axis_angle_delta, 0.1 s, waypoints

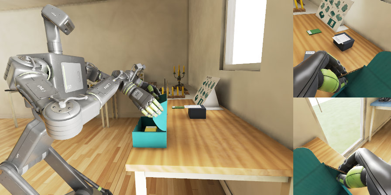R 541 -103 186, 58 41 -70, 50 -86 -9, 0, tips 15 40 125, 22 53 126, 4 53 124, -12 53 121, -27 49 109. L 533 148 187, 61 -38 -69, -44 -89 10, 0, tips 15 -39 124, 22 -51 125, 3 -52 125, -13 -51 121, -27 -50 109. Base. Camera 566 -741 360, -12 98 -18, 99 11 -4

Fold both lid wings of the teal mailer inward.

right position: -0.3 0.7 0.0; rotation: 0.67 0.26 -0.69 7.2; thumb: 0.4 2.9 -1.3; index: -0.3 -2.0 -0.9; middle: 0.0 -0.4 -0.2; ring: 0.1 -0.5 -0.2; little: 0.0 0.0 0.0
left position: -0.2 -0.7 -0.2; rotation: -0.68 0.20 0.71 7.1; thumb: 0.3 -2.7 -1.3; index: -0.1 1.2 -0.5; middle: 0.1 0.8 -0.4; ring: 0.1 0.4 -0.1; little: 0.0 0.0 0.0
base: 0.0 0.0 0.1
